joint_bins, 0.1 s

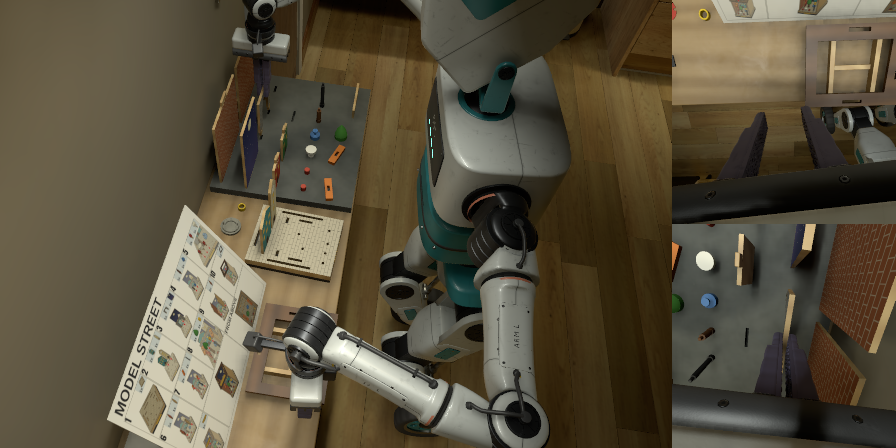R joints 105 55 -112 86 99 -81 -54, 509 -358 123, 0 0 -100, 99 -12 0, 5. L joints 102 88 -95 113 93 -96 25, 360 440 158, 0 0 -100, 0 -100 0, 45. Torso joints 357. Base. Camera 360 806 1207, -3 -57 -82, -100 -3 6

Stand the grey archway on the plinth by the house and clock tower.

139 127 125 132 134 123 133 0 128 128 128 128 128 128 128 90 128 128 128 128
